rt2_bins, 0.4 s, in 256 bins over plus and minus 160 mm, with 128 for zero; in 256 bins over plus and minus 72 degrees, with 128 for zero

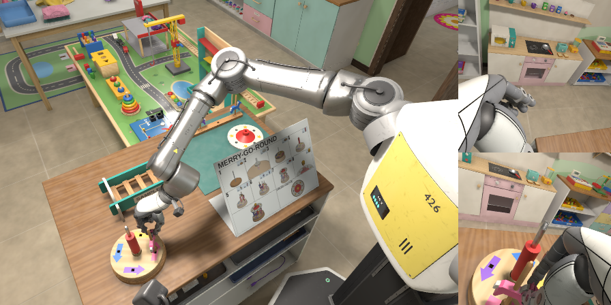R 682 -222 144, 5 20 -98, 99 -16 1, 0, tips 17 39 134, 17 61 135, 7 49 68, -11 47 60. L 658 138 559, 13 -73 -67, -86 -42 30, 104, tips 9 10 133, 25 -112 135, 7 -113 135, -11 -113 131. Base. Camera 540 265 1009, -13 -67 -73, -99 16 3

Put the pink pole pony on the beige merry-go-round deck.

0 127 131 127 128 128 120 255 128 128 128 128 128 128 128 128 128 128 128 128 128 128 128 128 128 128 0 128 128 128 128 128 128 128 128 128 128 128 128 128 128 128
